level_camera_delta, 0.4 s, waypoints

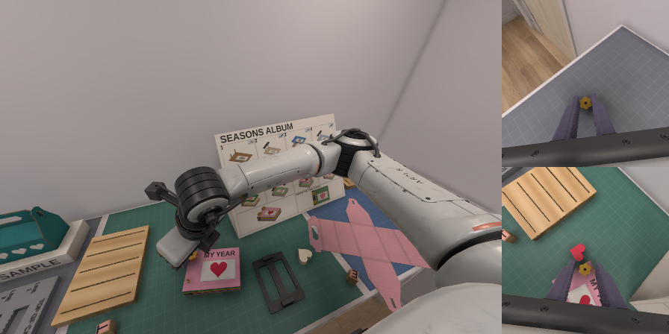R -144 413 220, -30 94 18, 51 0 86, 42. L -898 438 -24, -55 83 13, 23 0 97, 24. Base. Head -26 36. Camera 1264, 0 58 81, 100 0 0

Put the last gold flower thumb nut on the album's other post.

R501487500 L547458512492507496494 B500500500
